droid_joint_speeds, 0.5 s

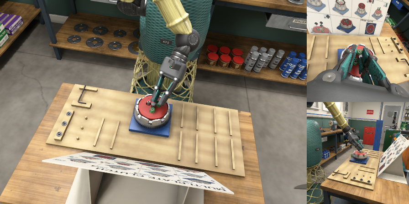R joints 152 2 48 124 -98 -60 -51, 651 53 126, 75 -22 -62, -28 -96 0, 17. Torso joints 471. Camera 1171 104 752, -62 -8 -78, -23 97 8

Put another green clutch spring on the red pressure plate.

[0.00, -0.01, 0.00, 0.01, -0.02, 0.00, 0.03, 0.72, 0.000]
